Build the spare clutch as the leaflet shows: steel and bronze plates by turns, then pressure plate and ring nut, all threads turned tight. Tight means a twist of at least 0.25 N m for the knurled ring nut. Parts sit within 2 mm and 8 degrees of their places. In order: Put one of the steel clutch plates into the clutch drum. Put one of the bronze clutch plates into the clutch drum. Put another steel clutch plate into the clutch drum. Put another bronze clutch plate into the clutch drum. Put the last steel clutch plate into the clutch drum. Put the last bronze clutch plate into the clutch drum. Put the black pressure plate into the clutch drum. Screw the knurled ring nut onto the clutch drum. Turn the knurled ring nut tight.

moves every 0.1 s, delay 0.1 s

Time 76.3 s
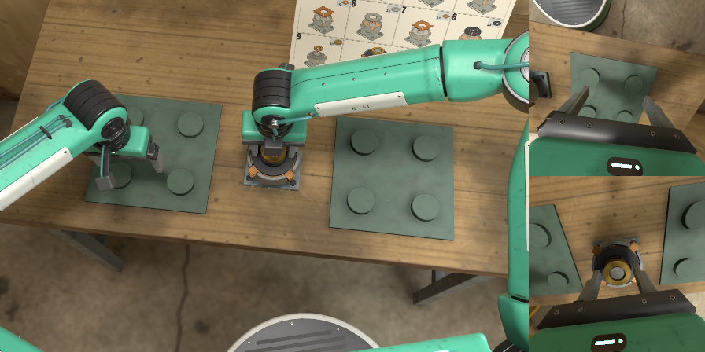C570 R503740348500600500600500496059e589649337 L435733339500600500401500511102e376665270

R501499500500445500500
R501499499500445500500
R501500499500445501500
R501499499500444501500
R501499499501444501500e502509502
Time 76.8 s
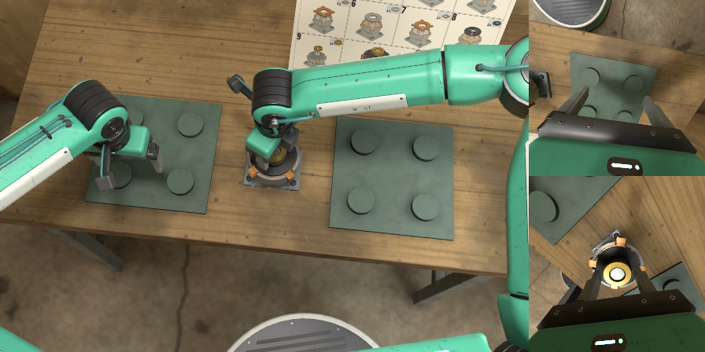C570 R503740348500600500547500588059e591656339 L436733339500600500401500511102e376665270

R502499500501444500500
R501499499500445500500
R501499499500445500500
R502500500500445501500
R501500499500445501500e502507501
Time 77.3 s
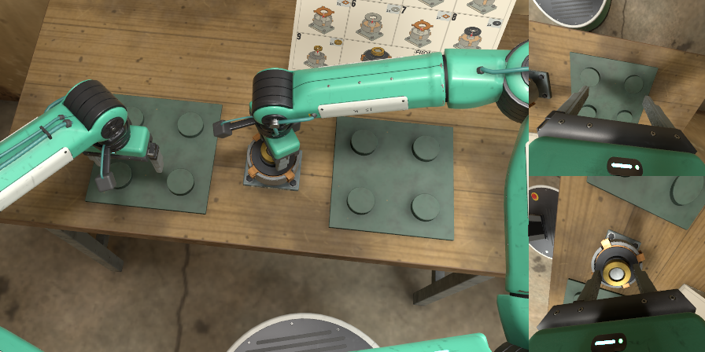C570 R503740348501600500457500590059e593661340 L436733339500600500401500511102e376665270

R501499499500444500500
R501498499500444500500
R501499499500448500500
R501500499500467500500
hold
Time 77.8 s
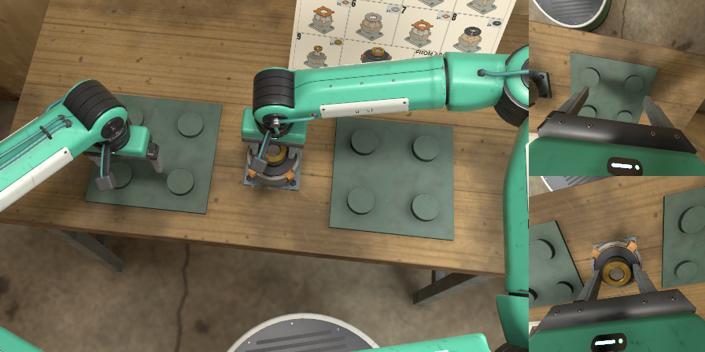C570 R503740348500600500401500511059e594665341 L435733339500600500401500511102e376665270

hold
R501499499500500500481
hold
hold
hold
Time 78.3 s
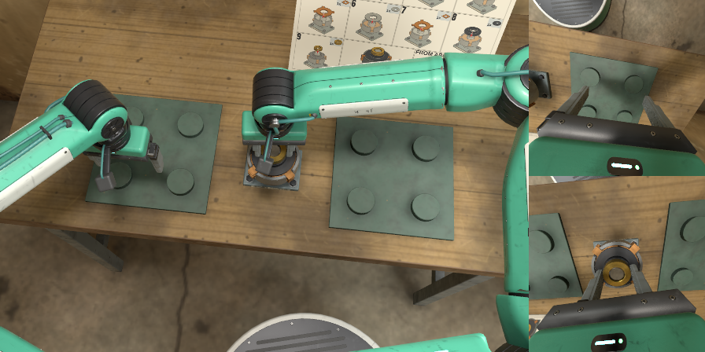C570 R503740348501600500400501500049e594665341 L436733339500600500401500511102e376665270

R501499499501504501500
R501499499501522500500
R501499499500542500500e498493499
R501499499500552500500
R501499499500554500500
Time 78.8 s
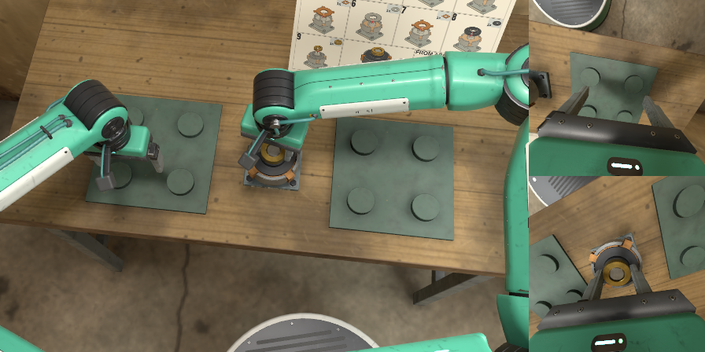C570 R503740348500600500405500531049e594664341 L436733339500600500401500511102e376665270

R501499499500554500500
R501499499500554500500e496493499
R501499499500553500500
R501499499499554500500
R501499499499554500500e495493499
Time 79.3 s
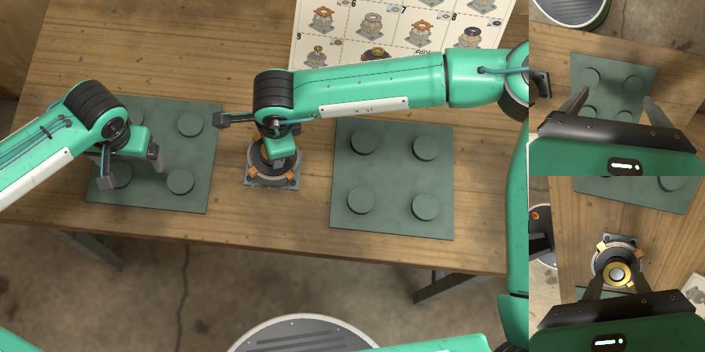C570 R503740348500600500475500597049e593660340 L436733339500600500401500511102e376665270

R501499499500553500500
R501499499500553500500
R501499499500554500500e494491498
R500499498499554500500
R500499498499553500500
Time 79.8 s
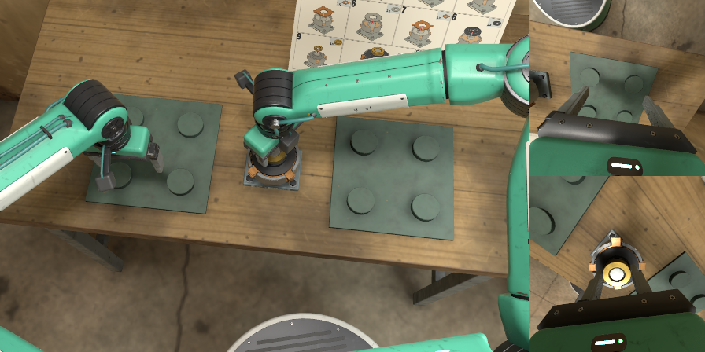C570 R503740348500600500568500573049e591655339 L436733339500600500401500511102e376665270

R500499498500553500500e493489497
R500499498500553500500
R500499498500554500500
R500499498499553500500
R500499498499549500500e492489496
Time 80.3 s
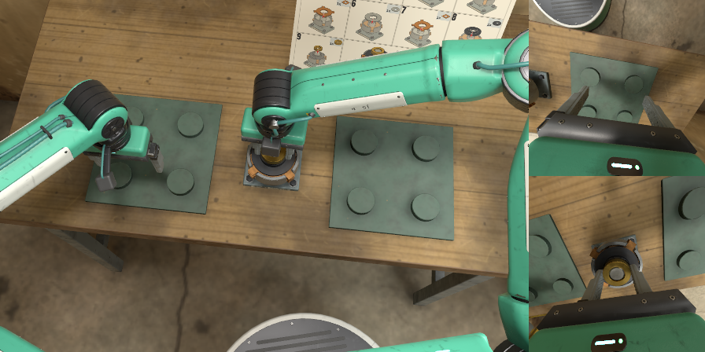C570 R503740348500600500596500474049e588648337 L436733339500600500401500511102e376665270

R500499499500543500500
R500499499500534500500
R501499499500524500500
R501498500500513499500
R501499499500505500500
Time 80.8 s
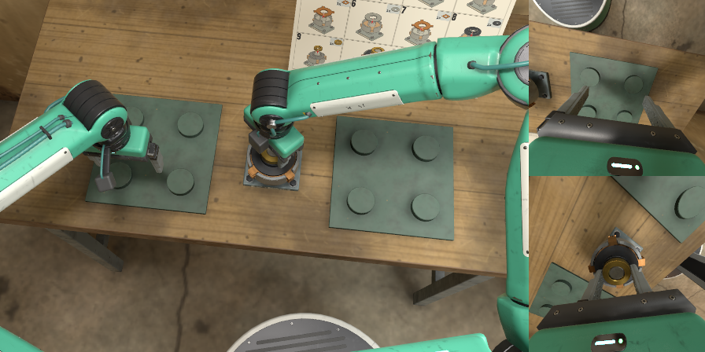C570 R503740348500600500563500422050e585643335 L435733339500600500401500511102e376665270

R501499499
hold
R501499499500500500526
hold
hold
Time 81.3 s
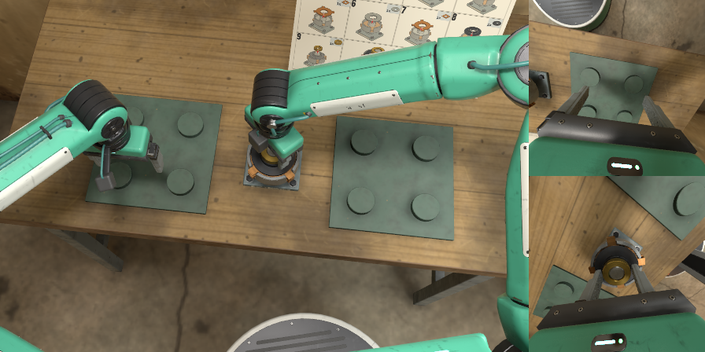C570 R503740348500600500562500421055e585643335 L436733339500600500401500511102e376665270

hold
R501497499
R501490499
R501480499
R502467499
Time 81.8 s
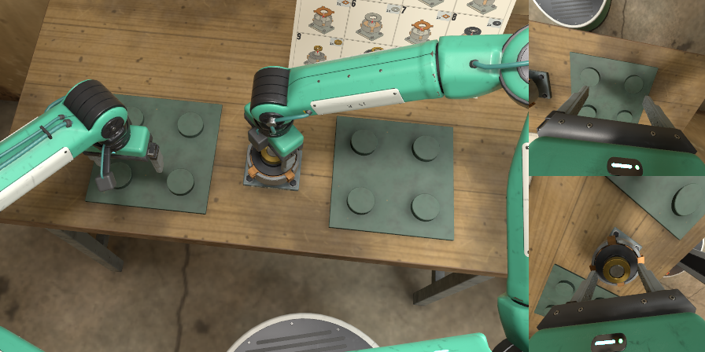C570 R503739348500600500562500421075e585642335 L436733339500600500401500511102e376665270

R502456499
R501450499
R501451500
R501462500
R501475499
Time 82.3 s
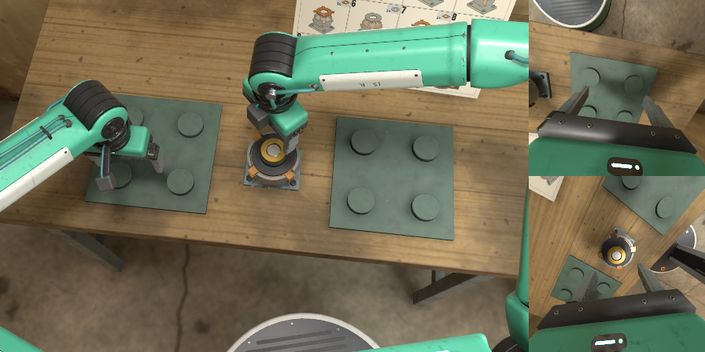C570 R503717348500600500562500421075e590632330 L436733339500600500401500511102e376665270

R501488499
hold
hold
hold
hold
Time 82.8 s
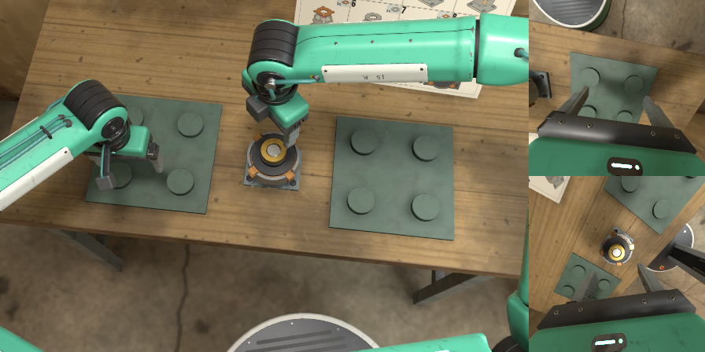C570 R503710348501600500562499421075e591630328 L436733339500600500401500511102e376665270

hold
hold
hold
hold
hold
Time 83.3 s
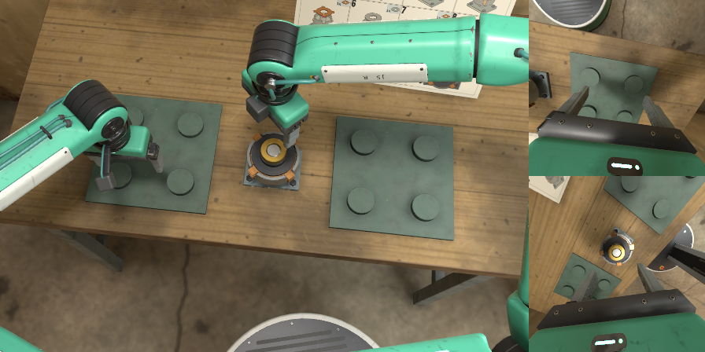C570 R503710348501600500562499421075e591630329 L436733339500600500401500511102e376665270

done
